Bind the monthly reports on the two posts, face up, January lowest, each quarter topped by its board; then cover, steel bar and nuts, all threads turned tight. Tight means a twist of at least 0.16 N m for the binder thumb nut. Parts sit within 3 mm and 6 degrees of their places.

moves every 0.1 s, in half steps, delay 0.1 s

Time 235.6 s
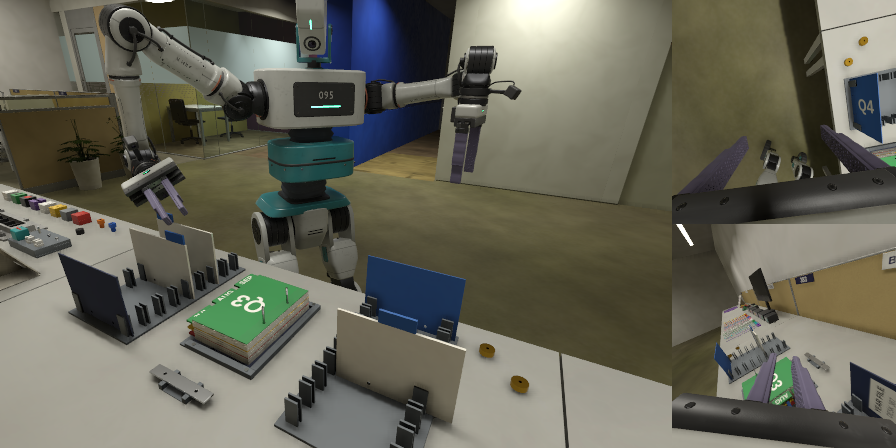C522 R407569426562532428423542452027e380475465 L576556469500600500448500415128e595502540

R408506563502474528500
R409506565504474527500e497514493
R410508567503474525500e491522491
R408510568499472525500
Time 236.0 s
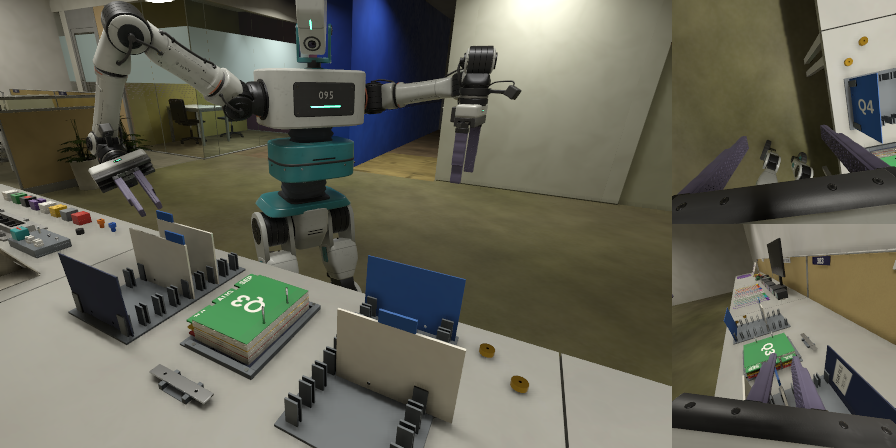C522 R387570439567547442427527437027e381475464 L576556469500600500448500415128e595502540

R410514567496472524500
R411522564495472522500
R416532560493474519500
R431554546488476512500
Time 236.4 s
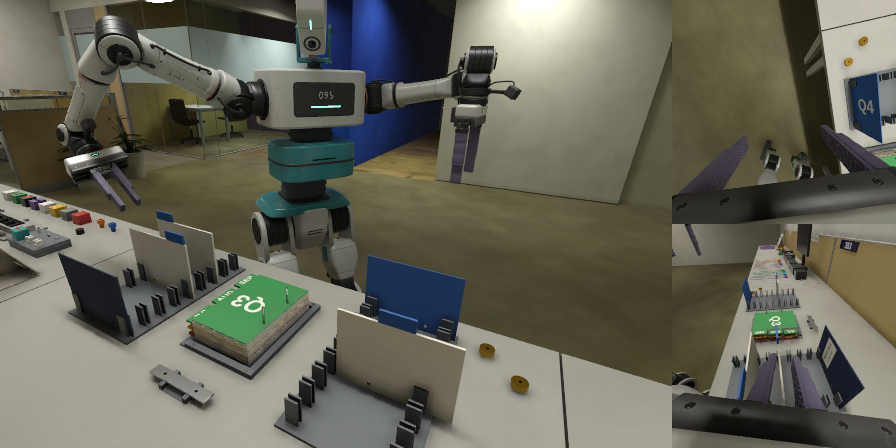C522 R367574453569557455439513422027e374483465 L576556469500600500448500415128e595502540

R453578531486478507500
R485594510485482501500
R513596494486486498500
R515562490
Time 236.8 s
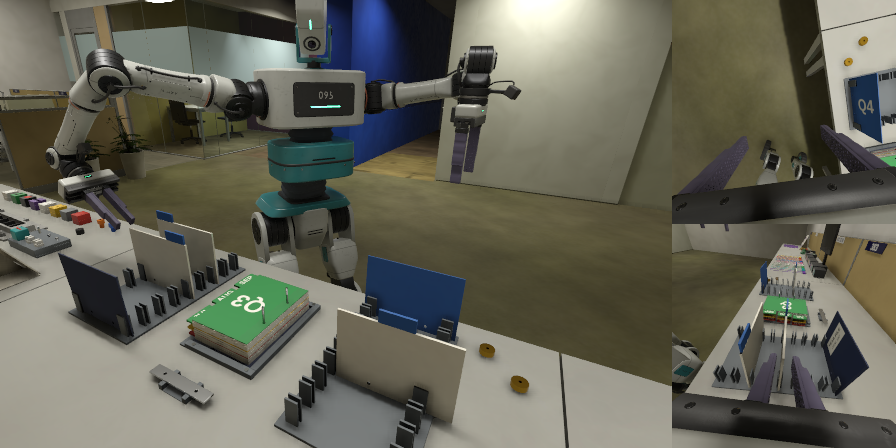C522 R360591458574554460452502413027e362498471 L576556469500600500448500415128e595502540

R507522497498500501500
R502502499
hold
R500500500500500500500
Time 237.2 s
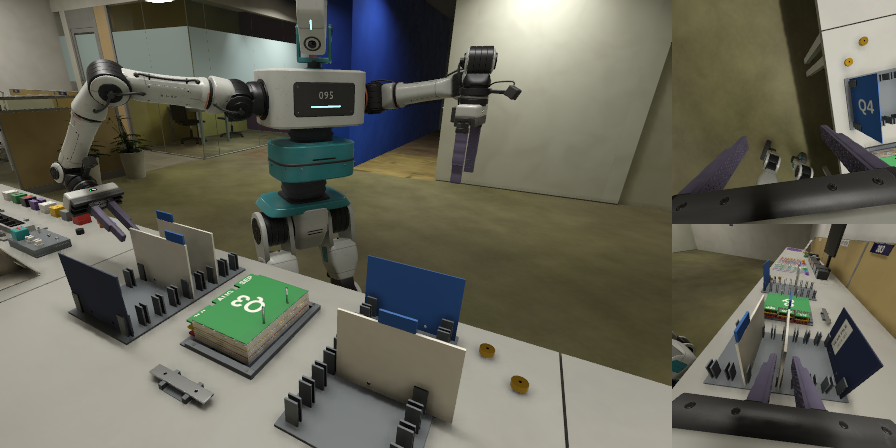C522 R362596458575553460453500412027e359503474 L576556469500600500448500415128e595502540

R500500500
R500502500
R509516496
R519532489
R526540485
R525540488
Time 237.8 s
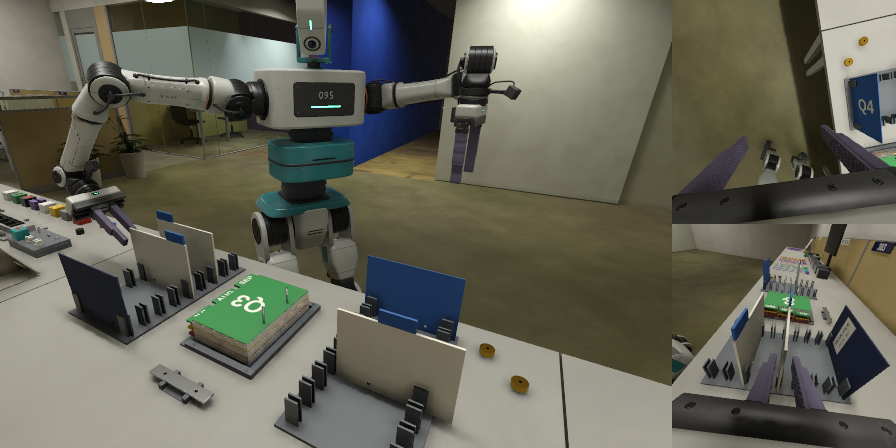C522 R364600456575553460453500412027e358505474 L576556469500600500448500415128e595502540

R514526493
R505508497
hold
R500500500498500501473
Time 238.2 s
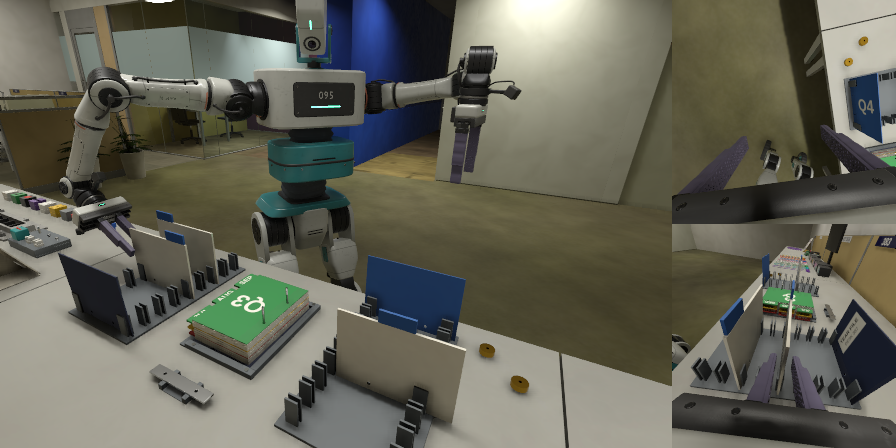C522 R367605455575553460453500412027e357507475 L576556469500600500448500415128e595502540

hold
R500500500500500500500
hold
hold
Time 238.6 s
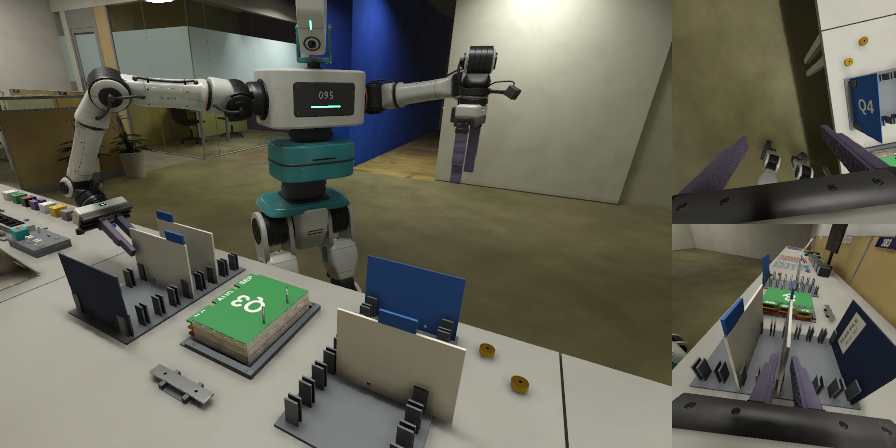C522 R367605455575553460453500412012e357507475 L576556469500600500448500415128e595502540

hold
R499496498
R498464501
R500428500
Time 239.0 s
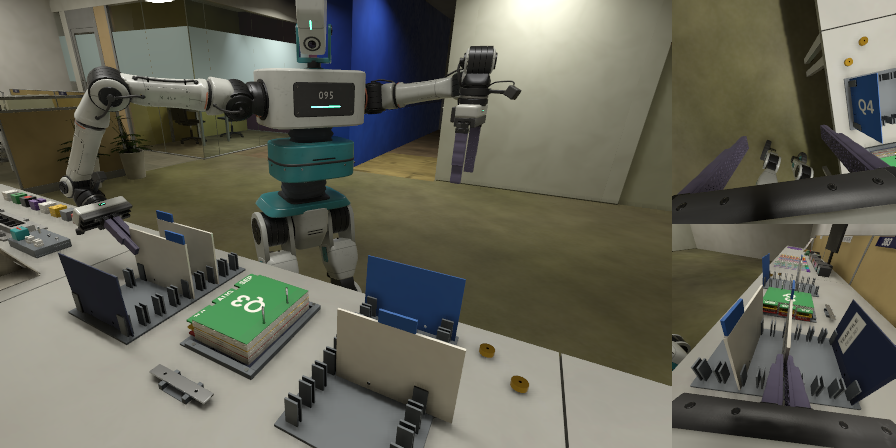C522 R367605455575553460453500412004e357507475 L576556469500600500448500415128e595502540

R514408491497500493500
R530406484493500486500
R550416470496506482500
R569428458501512479500
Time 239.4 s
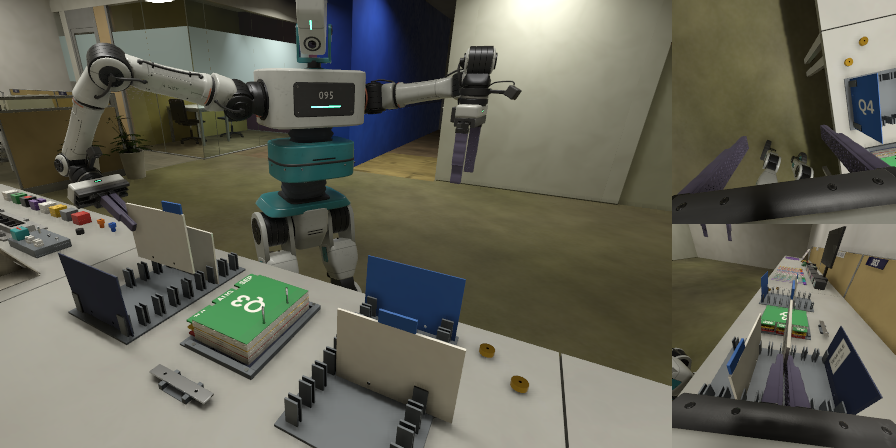C522 R371585452577548458452501412004e363495471 L576556469500600500448500415128e595502540

R581442451507516477500
R582454445513520476500e536454487
R585466442516524477500e538458486
R587474441516526477500
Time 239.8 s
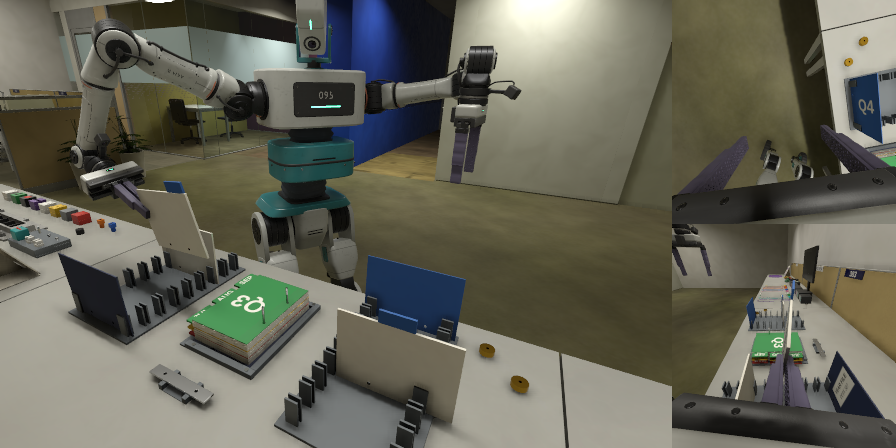C522 R389574441577539450441515421004e371483468 L576556469500600500448500415128e595502540

R589482440516526477500
R588488443516524477500
R590494446516524477500e515484499
R592498447515524475500e506496499
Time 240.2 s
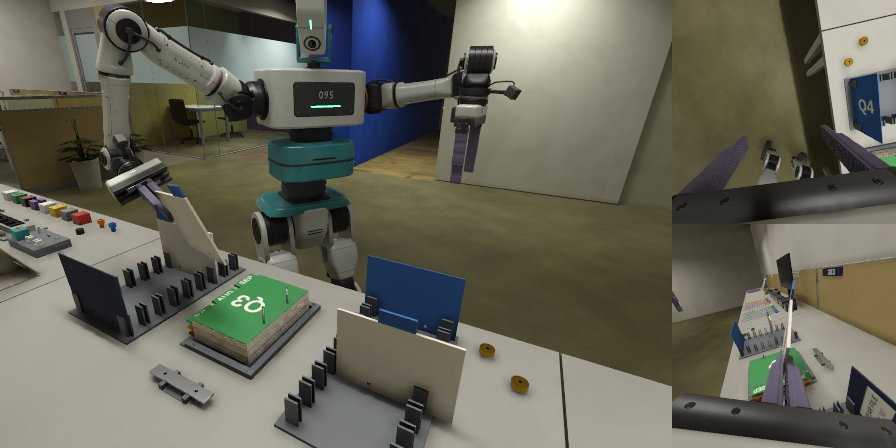C522 R408570428572534440431535437004e377475467 L576556469500600500448500415128e595502540

R595504453514524473500e489512501
R597506456511522472500e472530502
R596506461510522471500e459552502
R599508466508520470500e449576500
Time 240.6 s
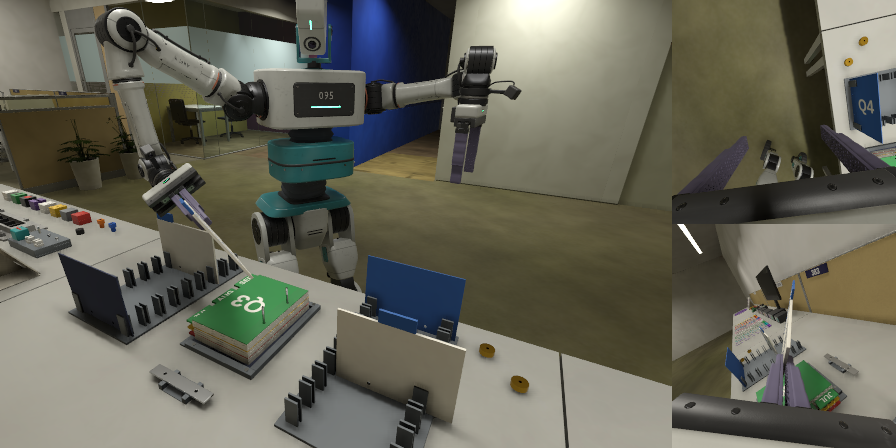C522 R429571418566527430430554454004e376477467 L576556469500600500448500415128e595502540

R597504476507520468500
R593500487507518468500
R579494502507516468500
R558490515507516468500
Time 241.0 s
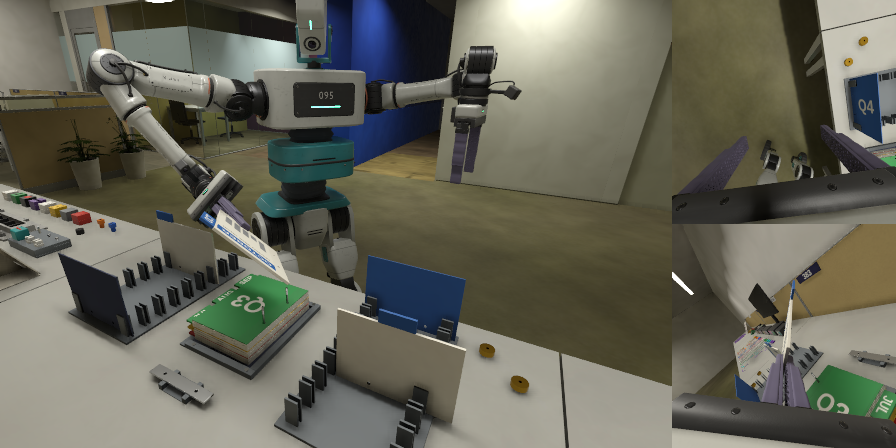C522 R450572414561517422439573468004e364498469 L576556469500600500448500415128e595502540

R545490530505516469500
R538492542505516469500
R529502552503520470500
R523516558503522470500
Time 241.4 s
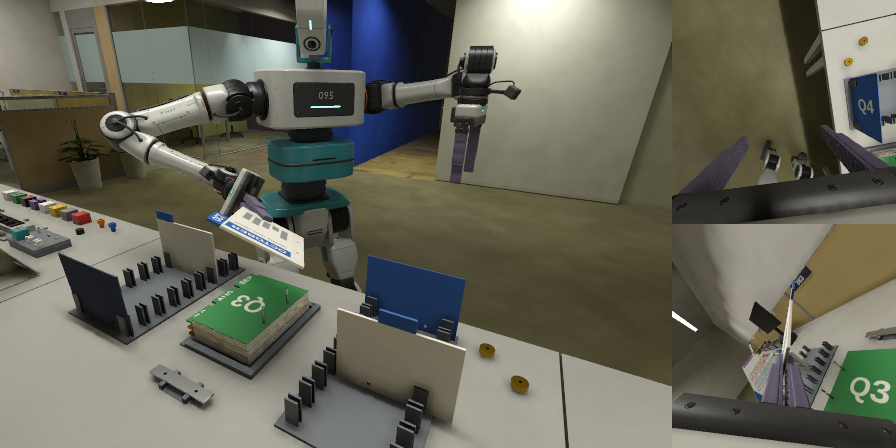C522 R460570422553508416455587480004e354533484 L576556469500600500448500415128e595502540

R510530557502524472500e540624589
R493542554504526476500e542594584
R482554542504528476500e544576579
R479564526504530476500e551566569
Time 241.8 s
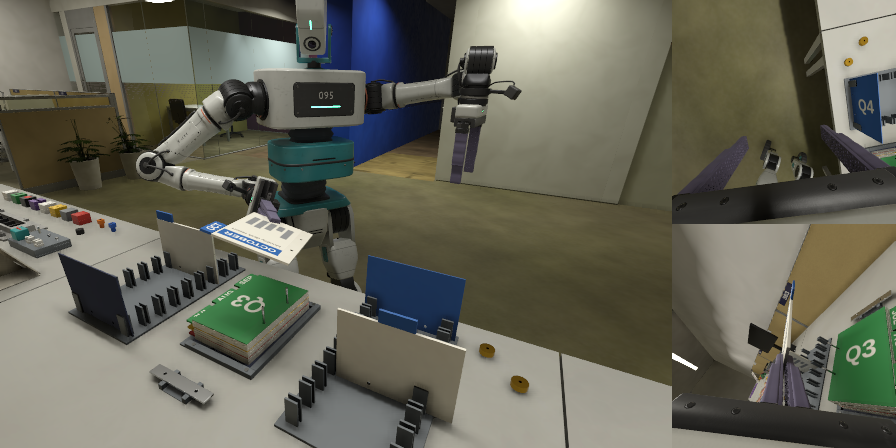C522 R461576433538502408468594489004e362561504 L576556469500600500448500415128e595502540

R486568504505528478500
R493570486505528478500
R496568473507524477500
R499564470509518478500
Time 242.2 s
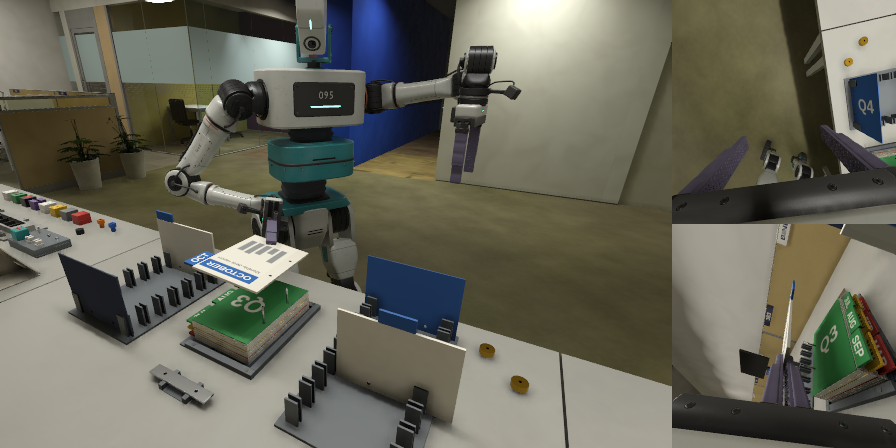C522 R458593434514500401486599498004e375575517 L576556469500600500448500415128e595502540

R499542479507512486500
R499518494
R500502500
hold
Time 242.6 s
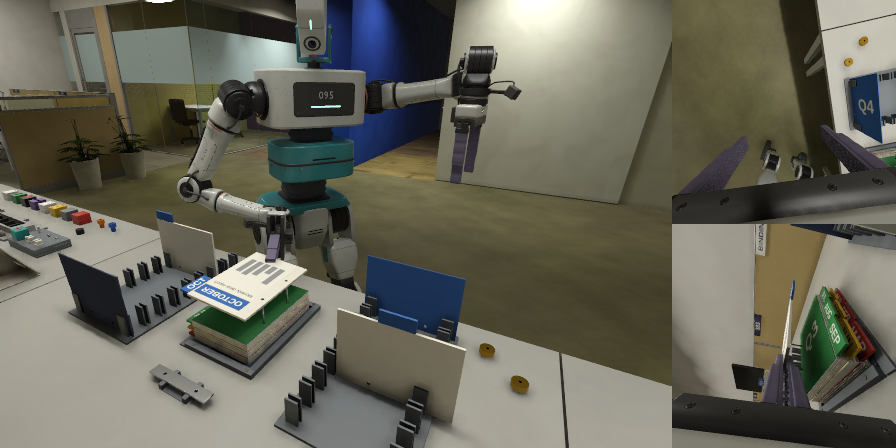C522 R458600430507503400495600503004e383581518 L576556469500600500448500415128e595502540

hold
R502506499
R502512499497502499500
R502512499
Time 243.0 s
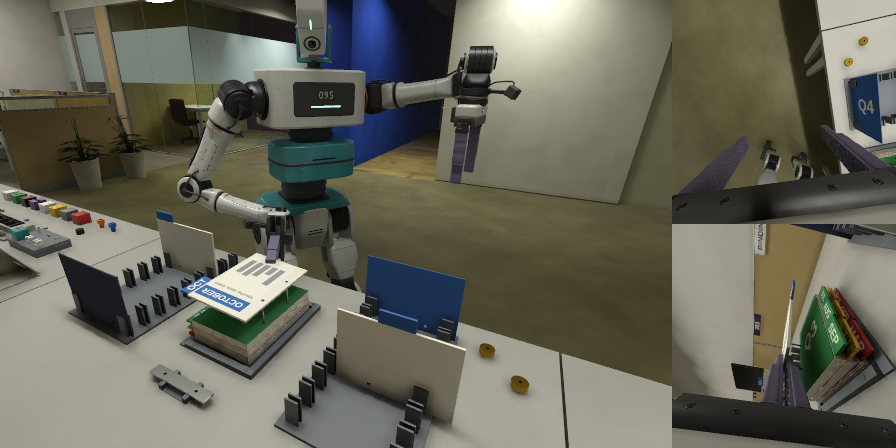C522 R458601430507503400495600502004e383581518 L576556469500600500448500415128e595502540

R500512500
R500510500
R500508500
R500508500
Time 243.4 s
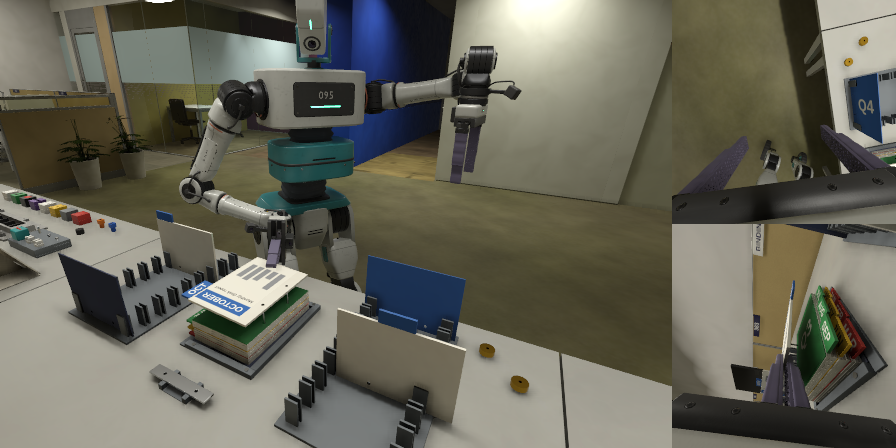C522 R458604430506502400496600502004e384582518 L576556469500600500448500415128e595502540

R500508500
hold
hold
hold
R500506500504500498500
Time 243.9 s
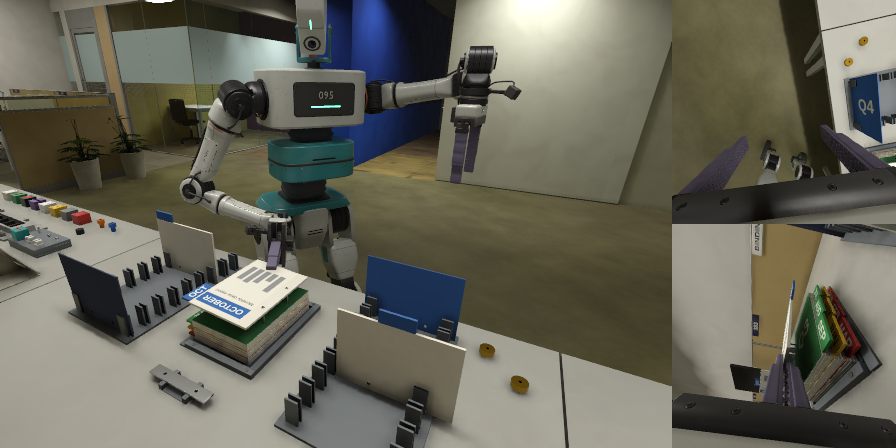C522 R458605430507502400496600502004e385582518 L576556469500600500448500415128e595502540

R500514500506500495500
R500516500508500494500
R500516500510500493512
R500508500
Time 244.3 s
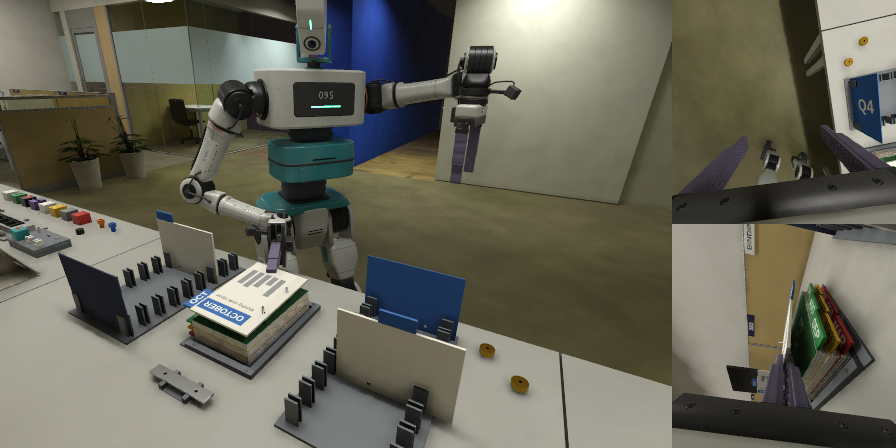C522 R458607430507507400499600507004e385582519 L576556469500600500448500415128e595502540

hold
hold
R500500504500498500500
R496498524500486500500
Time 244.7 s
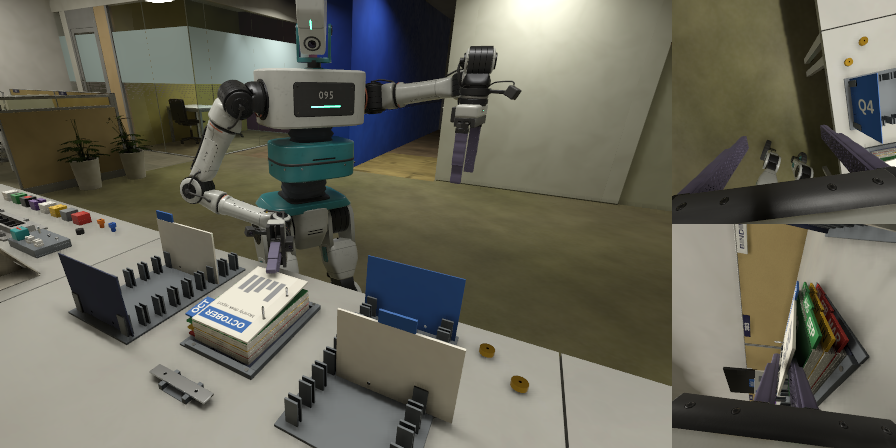C522 R458609430507509401501600509016e385582519 L576556469500600500448500415128e595502540

R492496548499470498500
R490494558500464496500
R490490553500464496500
R494464534499472498500
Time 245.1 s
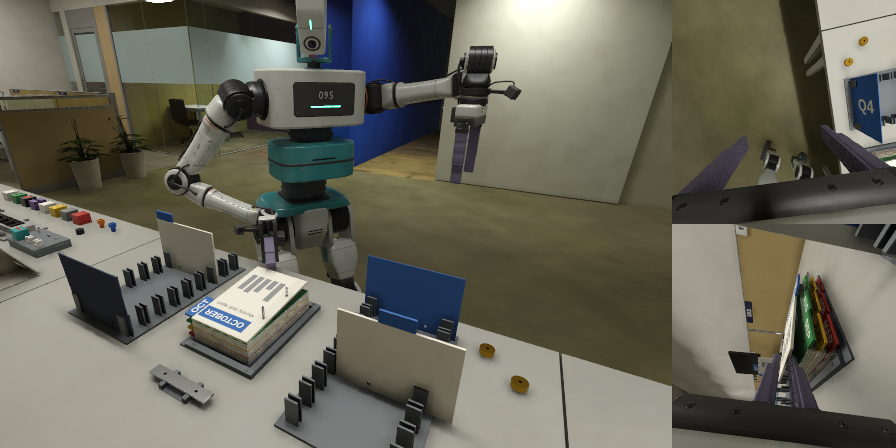C522 R456608438525509404501600510016e372573518 L576556469500600500448500415128e595502540

R501436515498478501511e448438461
R519420511495482509500e465452464
R537416513491484518500e480472472
R549424501487482524500e493486472
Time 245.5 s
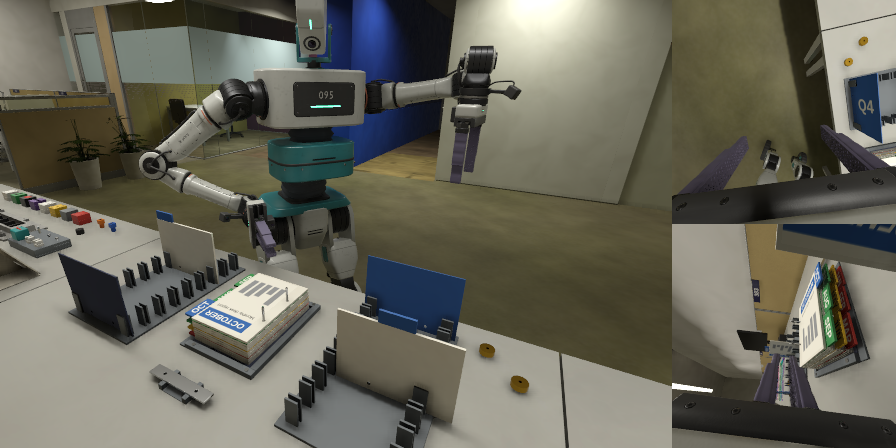C522 R457596444542509410497600509022e360560510 L576556469500600500448500415128e595502540

R553436481486480527500e500492462
R554448465484480527500e504494452
R554458455484478527500
R553464444484478527500
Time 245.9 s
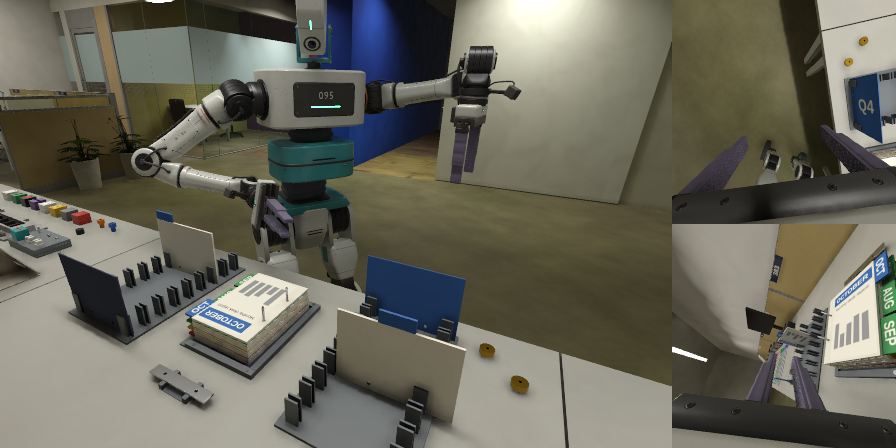C522 R468582441553510416477597497027e360558502 L576556469500600500448500415128e595502540

R550470437484478527500
R545480432486478527500
R543490428487478528500
R539500428485478529500
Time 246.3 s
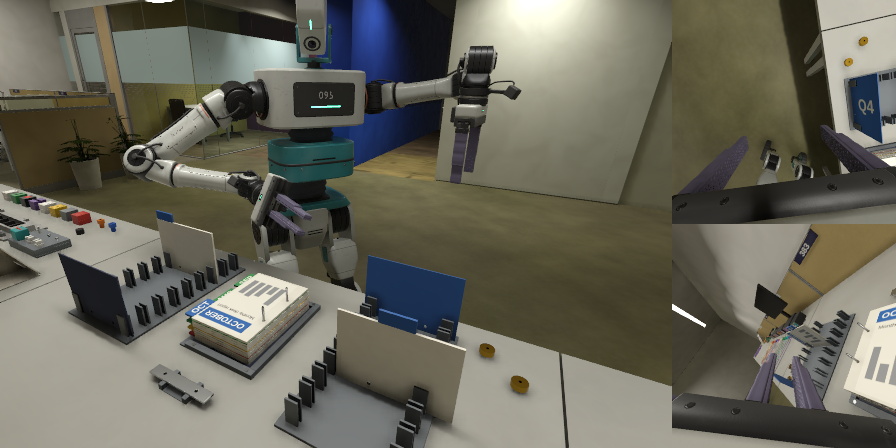C522 R479575427564512424460590481027e363554488 L576556469500600500448500415128e595502540

R534506426485478529500
R527514427487480528500
R521520428487480528500
R515524429484478527500
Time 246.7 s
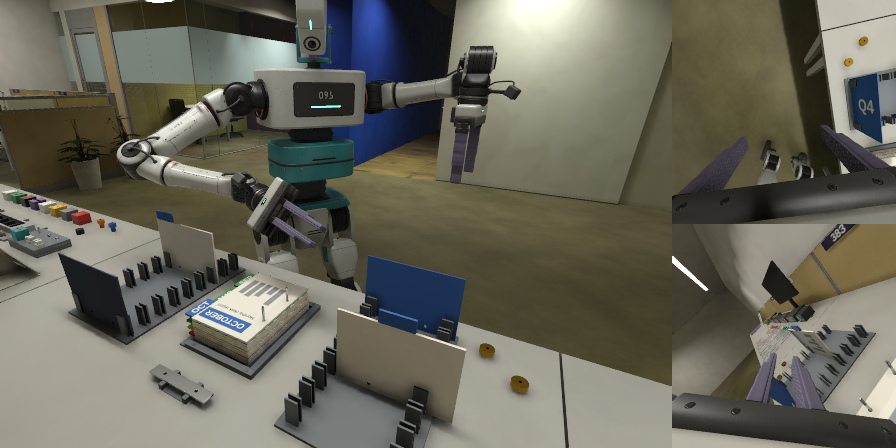C522 R487576412572519433446576464027e367549475 L576556469500600500448500415128e595502540

R509526431484478527500
R503528437484480527500
R498528441484480527500
R491528449484480527500
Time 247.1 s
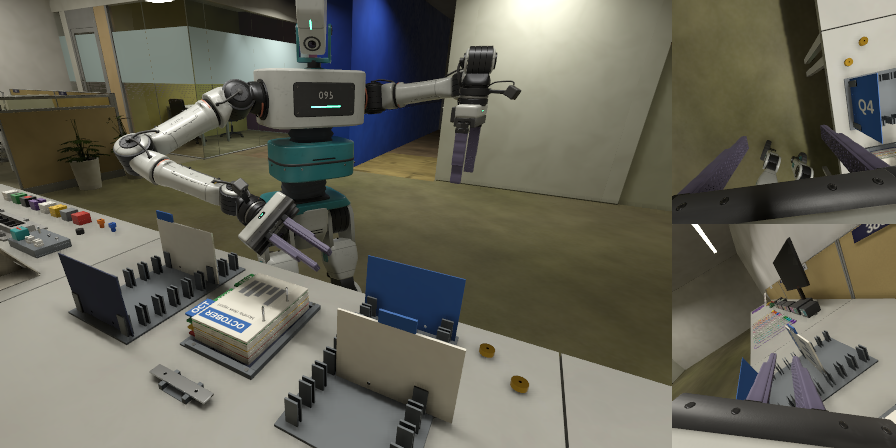C522 R490581397577527443440559446027e372544466 L576556469500600500448500415128e595502540

R486524451484480527500
R480522458484480527500
R479520466484480527500
R483518473483482530500
